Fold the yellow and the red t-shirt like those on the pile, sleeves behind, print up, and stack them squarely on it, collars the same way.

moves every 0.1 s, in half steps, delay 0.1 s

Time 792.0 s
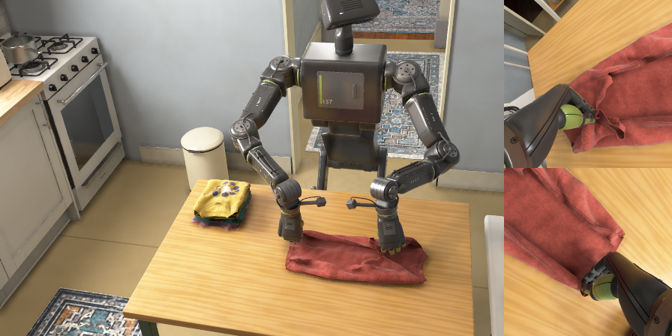C534 R513829630520574565479568429000t514540625i519553626m503550626r488547622l472549609e473761683 L577825598513590542497458591000t515459626i522447626m502453626r487454622l472451609e631777651

hold
hold
hold
hold
hold
R494496492 L497498492
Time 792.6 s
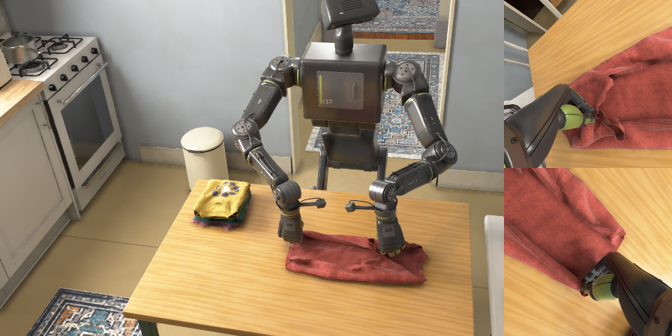C534 R513830630520573565479568430000t514540625i519553626m503550626r488547622l472549609e474761683 L577826597513590542495458591000t515459626i522447626m502453626r487454622l472451609e629777650

R492494484502500499500 L493498483499498498500
R494494480 L493496478499496498500
R492496481 L494498477499494498500
R492496481500500500500 L493498478499494498500
R492498481 L493498478498496497500
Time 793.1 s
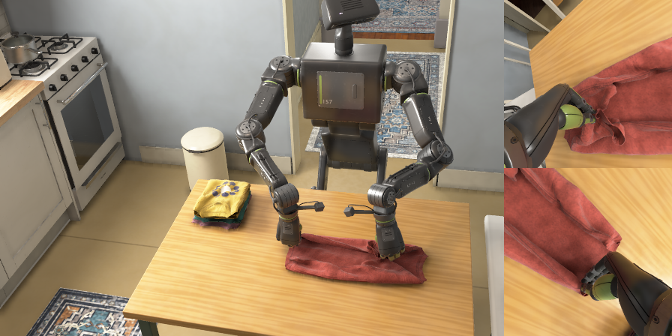C534 R512829625520572566479569431000t514540625i519553626m503550626r488547622l472549609e478761681 L576826593512590542492459591000t515459626i522447626m502453626r487454622l472451609e624775648

R493500483 L491500480499496498500
R493502486 L492500481499496498500
R494500492 L495498489
L499498498
hold
